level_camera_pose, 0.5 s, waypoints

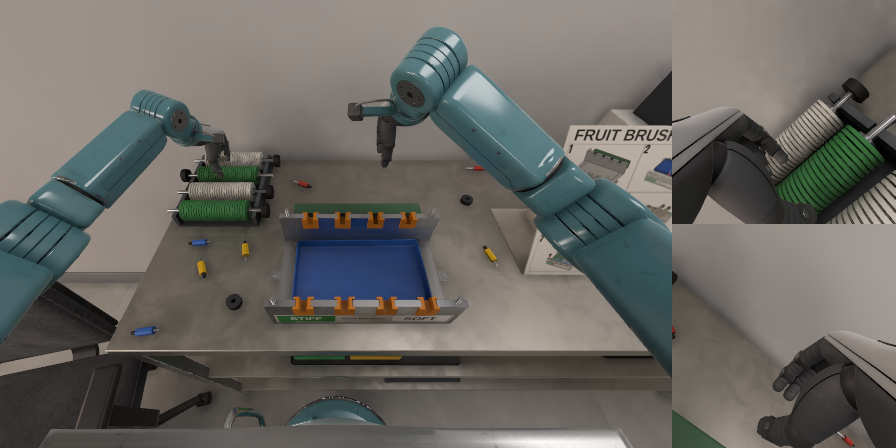R 99 325 441, 0 100 0, 3 0 100, 30, tips 15 24 125, 21 69 126, 4 70 125. L -296 435 544, 0 100 0, 0 0 -100, 33, tips 15 -13 124, 15 -80 125, 6 -43 74. Base. Head 0 52. Camera 1358, 0 78 62, 100 0 0
R525581360500600500503500600030t500500500i500500500m500500500 L426609386500600500500500400033t500500500i500500500m500500500 B500500500 E500500

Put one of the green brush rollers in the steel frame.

Rt500499500 L426616386500600500500500400014t500494500i500505500
